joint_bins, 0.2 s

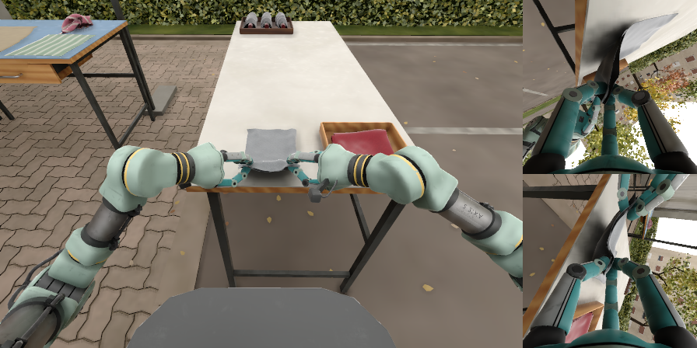R joints 47 45 -48 127 -147 62 -148, 528 -77 911, 60 67 -44, 60 -1 80, 0, tips 0 -8 148, 5 6 148, -5 6 148. L joints 36 27 -28 124 -154 83 68, 533 39 907, 57 -69 -44, 78 62 4, 0, tips 0 5 148, 11 -6 146, -5 -4 148. Torso joints 261. Base. Head 0 45. Camera 106 0 1299, 71 0 -71, 0 -100 0

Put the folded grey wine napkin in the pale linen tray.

144 128 128 124 147 143 129 18 128 128 128 128 128 128 128 128 128 145 128 125 125 130 149 138 15 128 128 128 128 128 128 128 128 128 128 128 128 128 128 128
